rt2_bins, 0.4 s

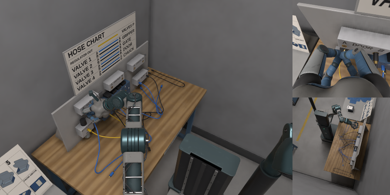R -153 -645 269, 18 -74 -64, -80 27 -54, 10, tips 0 -12 151, 5 0 149, 0 18 156, -10 0 152. Base. Camera 357 42 1146, -61 -39 -69, -54 84 1

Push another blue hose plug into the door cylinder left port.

0 128 127 127 128 129 146 254 128 128 128 128 128 128 128 128 128 128 128 128 128 128 128
